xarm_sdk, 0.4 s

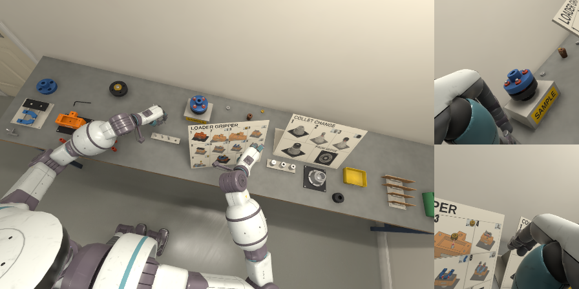R 568 -517 246, 30 -17 -94, 81 -48 35, 119, tips 21 -14 152, 30 130 154, 6 130 155. L 690 -44 167, 27 -15 -95, -82 48 -31, 0, tips 21 -45 153, 24 -70 154, 9 -56 79. Base. Camera 231 -329 1169, 37 -3 -93, 20 -97 11
right.set_servo_cartesian([567.6, -517.3, 246.1, 159.8, -0.5, 59.7])
right.set_gripper_position(850)
right.move_thumb(21.3, -13.5, 151.9)
right.move_index(29.9, 129.6, 153.6)
right.move_middle(5.8, 130.3, 154.5)
left.set_servo_cartesian([690.5, -44.0, 166.7, -161.9, 0.1, -120.0])
left.set_gripper_position(0)
left.move_thumb(21.1, -44.6, 152.5)
left.move_index(24.4, -70.2, 154.4)
left.move_middle(8.9, -55.8, 79.0)
base.move(0.0, 0.0, 0.0)

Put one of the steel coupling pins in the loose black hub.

right.set_servo_cartesian([567.5, -517.4, 245.9, 159.8, -0.4, 59.6])
right.move_thumb(21.3, -13.4, 152.0)
right.move_index(30.0, 129.5, 153.6)
right.move_middle(5.7, 130.2, 154.5)
left.set_servo_cartesian([741.6, 43.3, 182.2, -160.3, 0.4, -110.4])
left.set_gripper_position(2)
left.move_thumb(22.2, -51.3, 150.3)
left.move_index(25.1, -63.5, 152.2)
left.move_middle(8.9, -55.8, 78.9)
base.move(0.0, -0.1, 0.0)
